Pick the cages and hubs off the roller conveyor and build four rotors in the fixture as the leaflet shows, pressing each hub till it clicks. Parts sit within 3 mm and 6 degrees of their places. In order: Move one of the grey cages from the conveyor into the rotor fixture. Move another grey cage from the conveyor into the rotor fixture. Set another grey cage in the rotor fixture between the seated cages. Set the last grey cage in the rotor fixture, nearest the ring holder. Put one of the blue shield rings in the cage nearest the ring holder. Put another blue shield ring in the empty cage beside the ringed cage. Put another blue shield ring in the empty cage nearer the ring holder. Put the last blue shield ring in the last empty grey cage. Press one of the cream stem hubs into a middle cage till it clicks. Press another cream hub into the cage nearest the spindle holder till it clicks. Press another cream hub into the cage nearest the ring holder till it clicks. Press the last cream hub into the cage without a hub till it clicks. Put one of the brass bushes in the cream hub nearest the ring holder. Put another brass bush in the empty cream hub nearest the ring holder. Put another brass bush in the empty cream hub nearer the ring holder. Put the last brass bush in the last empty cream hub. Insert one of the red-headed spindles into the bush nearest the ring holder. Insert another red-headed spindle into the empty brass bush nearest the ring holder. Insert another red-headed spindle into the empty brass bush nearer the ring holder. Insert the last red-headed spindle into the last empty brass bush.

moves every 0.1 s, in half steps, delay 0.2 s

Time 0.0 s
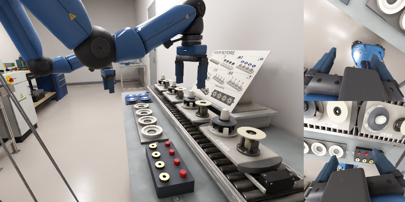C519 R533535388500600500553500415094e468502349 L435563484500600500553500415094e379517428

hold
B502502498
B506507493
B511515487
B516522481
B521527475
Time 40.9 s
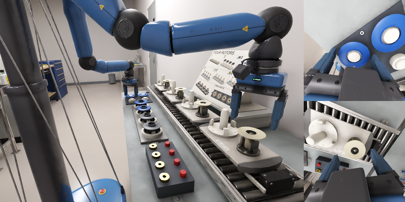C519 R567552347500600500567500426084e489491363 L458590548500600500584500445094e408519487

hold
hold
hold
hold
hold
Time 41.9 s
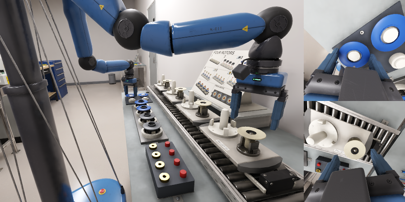C519 R567552347500600500567500426084e489491363 L458588548500600500584500445081e408519487

L510448463
L519460437
L525478414
L529492404
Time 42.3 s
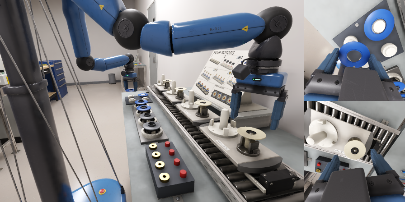C519 R567552347500600500567500426084e489491363 L460577542500600500584500445081e406519484

L529498400
L528498398
L530500398
L531500400
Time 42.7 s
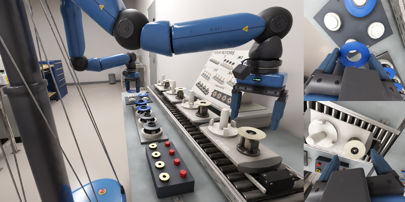C519 R567552347500600500567500426084e489491363 L466575521499600501584501445081e399519479

L530500398
L530500398
L531500400
L531500400
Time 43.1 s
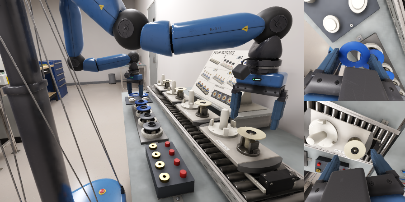C519 R567552347500600500567500426084e489491363 L473574498500600501584501445081e395519480

L530500398
L532498398
L530500398498498500500
L532500398
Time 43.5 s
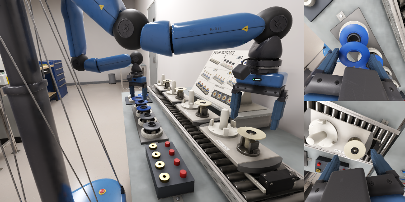C519 R567552347500600500567500426084e489491363 L480574476500600501584501445081e399519482

L532498398
L530498398
L529500404
L527504412
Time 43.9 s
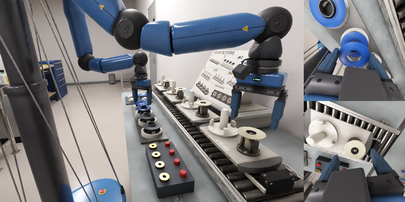C519 R567552347500600500567500426084e489491363 L487574454499600501584501446081e410519480

L522510427
L517514445
L510516469
L503514488
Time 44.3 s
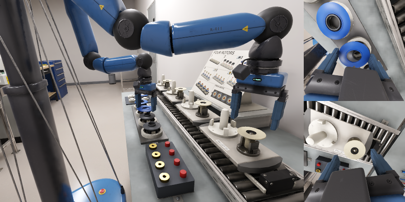C519 R567552347500600500567500426084e489491363 L492576436499600501584501446081e421517473

L502508496
hold
L500500500
hold
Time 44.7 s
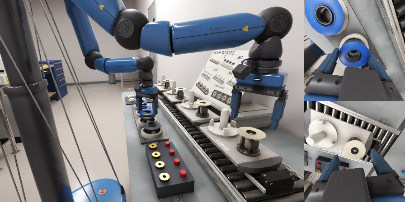C519 R567552347500600500567500426084e489491363 L493579433500600500584500446081e423516471

hold
L498506500
L498512502
L498514502
L500514502
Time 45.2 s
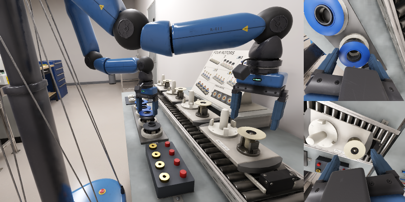C519 R567552347500600500567500426084e489491363 L493579433500600500584500446081e423516471

L500512500
L500508500500500498513
hold
L500500500500500500500
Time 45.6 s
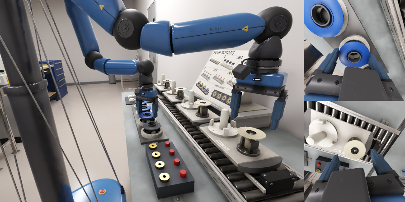C519 R567552347500600500567500426084e489491363 L493583433500600500584500446081e423516471

hold
hold
hold
hold
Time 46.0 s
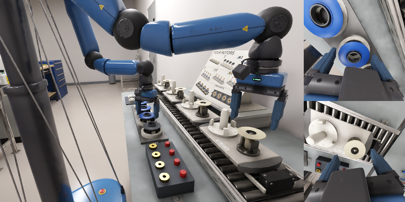C519 R567552347500600500567500426084e489491363 L493583433500600500584500446094e423516471

hold
L498488500
L498474502
L499460516
L496454536
L494466564
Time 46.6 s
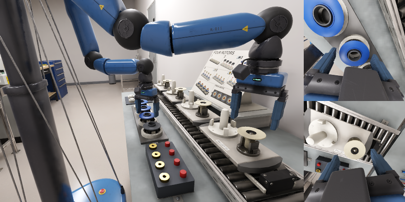C519 R567552347500600500567500426084e489491363 L493580434500600500584500446094e423516472

L491484591
L490496601
L490500603
L490500603
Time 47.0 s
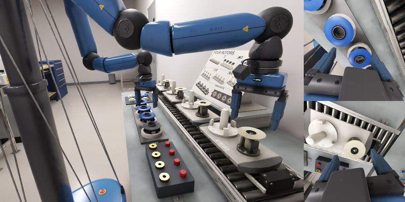C519 R567552347500600500567500426084e489491363 L492573447500600500584500446094e417518477

L490500603
L490500603
L492500603
L492500605
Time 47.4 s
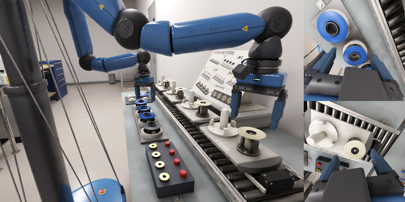C519 R567552347500600500567500426084e489491363 L490573470500600499584499446094e410519481

L492500605
L490500605
L490500603
L492500603
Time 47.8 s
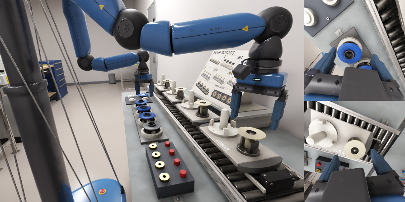C519 R567552347500600500567500426084e489491363 L487573493500600499584499446094e408519483

L492500605
L492500605
L492500605
L492502605
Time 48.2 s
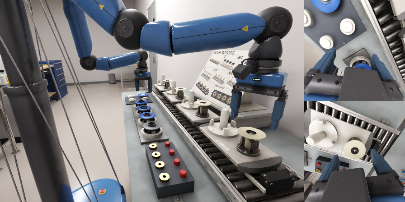C519 R567552347500600500567500426084e489491363 L485573516500600499584499446094e411519485

L492502603
L493512597
L495524584
L495534558
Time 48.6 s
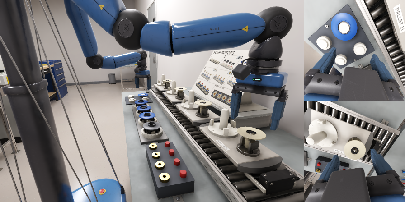C519 R567552347500600500567500426084e489491363 L483573536500600499584499446094e418517492

L496540534
L499532516
L500520504
hold
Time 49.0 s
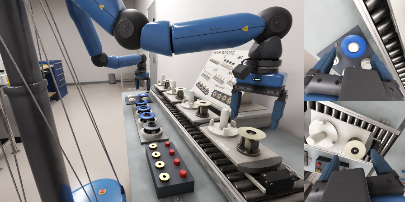C519 R567552347500600500567500426084e489491363 L481580552500600499584500446094e422515499

hold
hold
L502508500
L502518502
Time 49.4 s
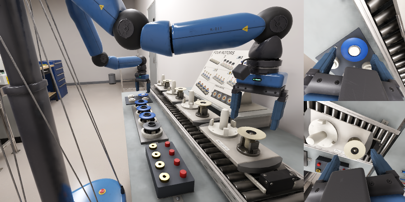C519 R567552347500600500567500426084e489491363 L481583553500600500584500446094e422515499

L500524502
L500528500
L500522498
L500512500
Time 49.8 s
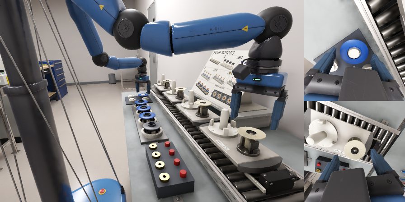C519 R567552347500600500567500426084e489491363 L481586553500600500584500446094e423515500

hold
hold
L500500500500500500475
hold
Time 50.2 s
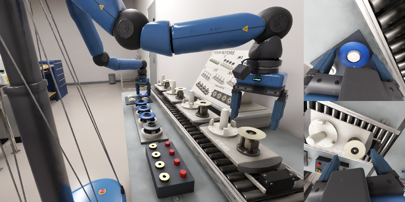C519 R567552347500600500567500426084e489491363 L482590553500600500584500446094e424515500

hold
hold
hold
hold
hold
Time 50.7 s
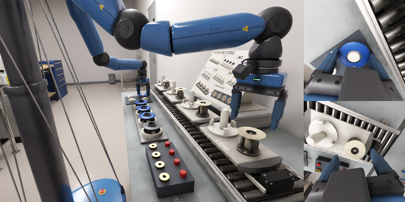C519 R567552347500600500567500426084e489491363 L482590553500600500584500446081e424515500

hold
L498486500
L498472498
L500454492
L501442484
L504446458
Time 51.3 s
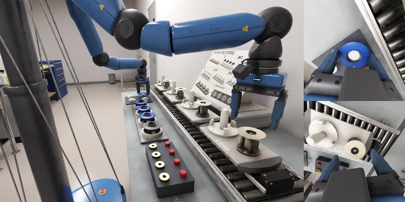C519 R567552347500600500567500426084e489491363 L481587553500600500584500446081e423515500

L508460429
L509480409
L510492397
L512498393
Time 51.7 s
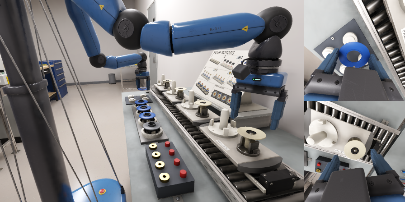C519 R567552347500600500567500426084e489491363 L483576544500600500584500446081e419517494

L512500393
L512500395
L512500395
L510500393
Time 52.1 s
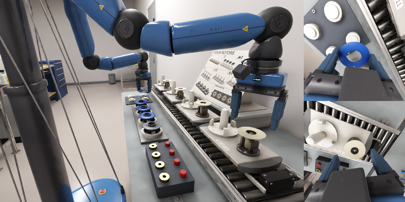C519 R567552347500600500567500426084e489491363 L486575521500600501584500446081e413518486

L512500391
L512500393
L512500393
L512500393
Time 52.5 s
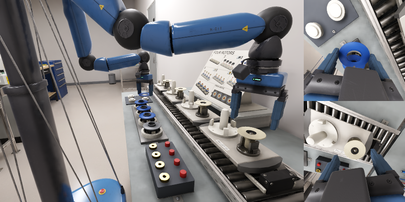C519 R567552347500600500567500426084e489491363 L488575497500600501584500446081e410519483

L512500393
L512500393
L514498393
L512498393
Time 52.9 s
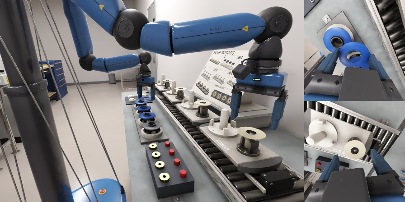C519 R567552347500600500567500426084e489491363 L491574476500600501584500446081e412519481

L512500391
L512500391
L514498393
L514498393
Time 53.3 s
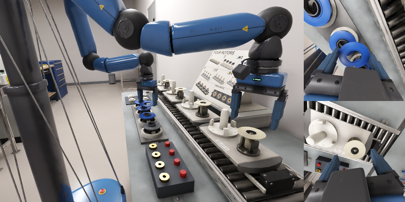C519 R567552347500600500567500426084e489491363 L494574450500600501584500446081e419518477

L512500393
L512500397
L511502405
L508508423
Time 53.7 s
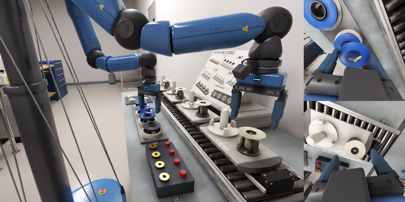C519 R567552347500600500567500426084e489491363 L497574426500600501584500446081e429514467

L507514444
L504516468
L501514486
L500510496
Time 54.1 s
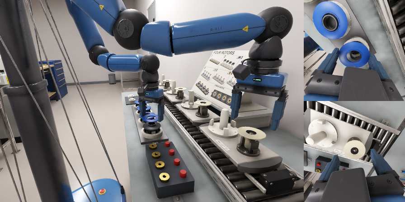C519 R567552347500600500567500426084e489491363 L499576409500600500584500446081e436509457

L500502500500502500500
hold
hold
L498506500
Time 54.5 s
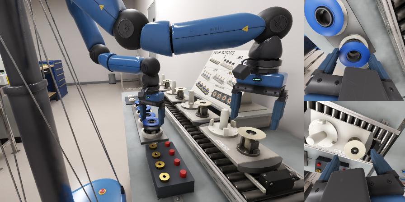C519 R567552347500600500567500426084e489491363 L499579407500600500584500446081e437508456

L496512500
L496516500
L498516500
L500512500
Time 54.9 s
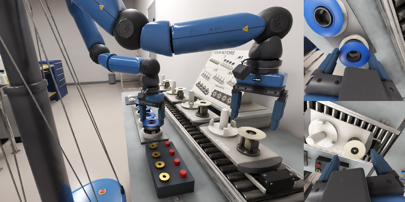C519 R567552347500600500567500426084e489491363 L499580407500600500584500445081e437508456

L500506498500500498513
hold
hold
hold
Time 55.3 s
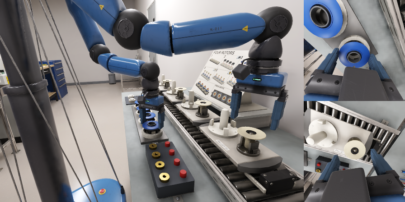C519 R567552347500600500567500426084e489491363 L499583407500600500584500445081e437508455

hold
hold
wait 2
L500486500
L502470504500500500490
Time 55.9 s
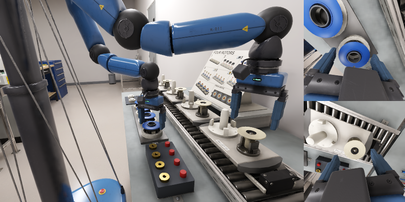C519 R567552347500600500567500426084e489491363 L499583407501600500584500445094e437508455

L509452518
L520438535
L535440558
L546448576
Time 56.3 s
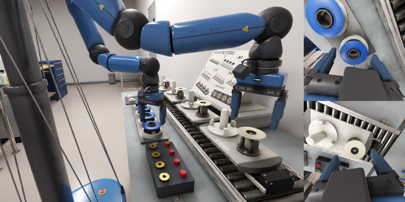C519 R567552347500600500567500426084e489491363 L499578407501600500584500445094e436509457

L553454583
L555458585
L553460583
L553458583
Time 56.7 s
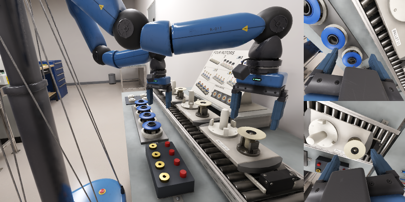C519 R567552347500600500567500426084e489491363 L508565421501600500584499445084e439510462

L553460585
L553462585500498500500
L553468587
L553476587
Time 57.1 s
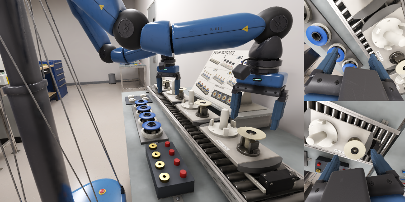C519 R567552347500600500567500426084e489491363 L520556440501600500584499445084e446507468

L553486585
L550494579
L542500568
L533504552
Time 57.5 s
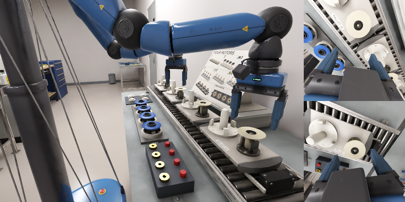C519 R567552347500600500567500426084e489491363 L533550462500600499584499446084e455503474

L520508533
L509510516
L502506506
hold
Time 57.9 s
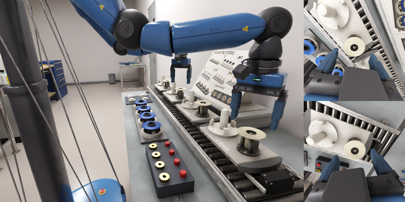C519 R567552347500600500567500426084e489491363 L540551474500600499584500446084e461499479

hold
hold
R500504500 L498506500
R502512500 L498512500
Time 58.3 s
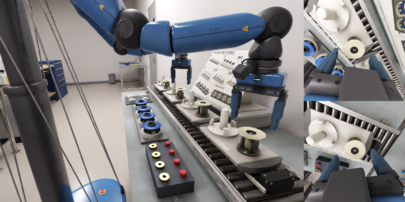C519 R567552347500600500567500426084e489491363 L541552475500600500584500446084e461499479

R502522500 L500522500
R502528500 L500528500
R500526500 L500526500
R500522500 L500522500
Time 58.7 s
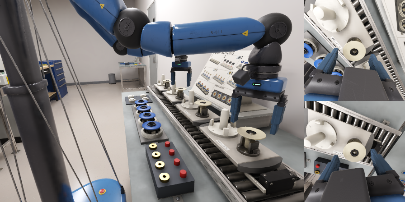C519 R568555347500600500567500426084e489491363 L541555475500600500584500446084e461499479

R500516500 L498514500
R500508500 L498508500
hold
hold
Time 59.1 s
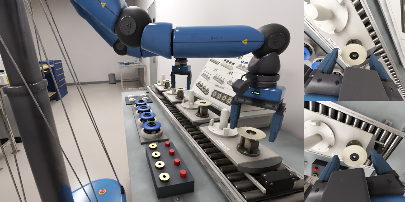C519 R568560347500600500567500426084e490490363 L541560475500600500584500446084e461499479

R498500500500500500471 L500500500500500500471
hold
hold
hold
hold
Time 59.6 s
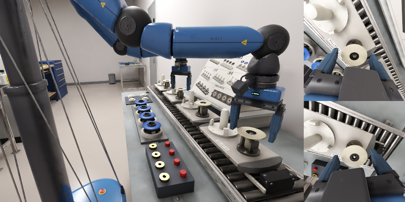C519 R568560347500600500567500426084e490490363 L541560475500600500584500446084e461499479

hold
hold
hold
hold
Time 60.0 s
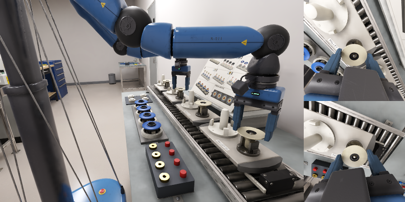C519 R568560347500600500567500426066e490490363 L541560475500600500584500446066e461499479

hold
R500486500 L500490500
R500470500 L500480500
R498450500 L498466500
R498436500 L498452500
R498438502 L498446500
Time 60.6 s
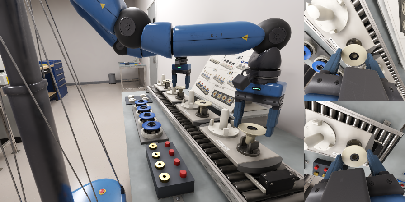C519 R568557347500600500567500426066e490490363 L541558475500600500584500446066e461499479

R494452504 L498450498
R479468519 L496460498
R460482536 L492468496
R441492553 L474478493
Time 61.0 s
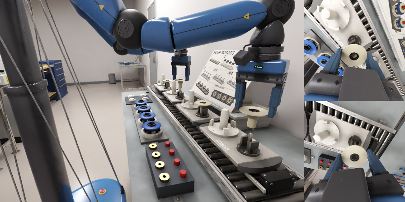C519 R567544348501600500567500426066e489491363 L540546475501600500584499446066e461499479

R427498564 L453486491
R420506569 L441496487
R422514568 L437502483
R424524566 L433514482
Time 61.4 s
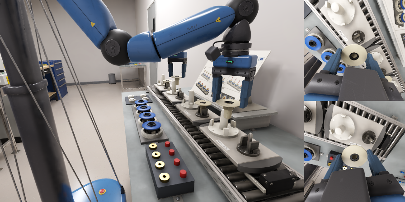C519 R553542360501600500567499426066e478502369 L533542473501600500584499446066e457502479

R424530566 L431526482
R424534566 L429534480
R426534566 L429538480
R424532568 L427540482
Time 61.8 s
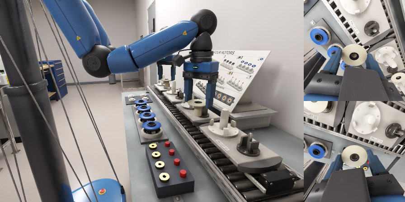C519 R538547373501600500567500426066e461511375 L520545469501600500584499446066e444510478

R424532568 L427540482
R424532566 L431540482
R425532564 L435538482500500502500
R429532562 L443536483
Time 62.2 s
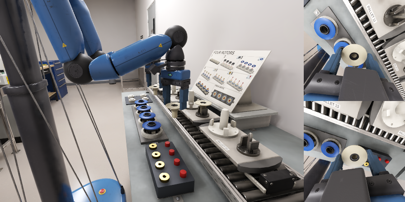C519 R521554388500600500567500426066e444517379 L504554465501600500584499446066e428516478

R435532558 L451536487
R448532547500500502500 L464532492
R464530534 L476526493
R479524519 L488520497
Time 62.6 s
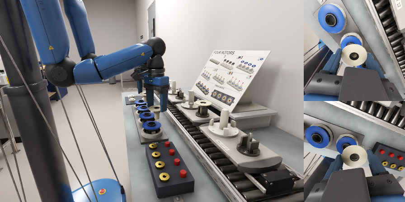C519 R503562403500600500567500426066e430519378 L490563461500600500584500446066e415518479

R490518509 L494514498
R496510502
hold
hold
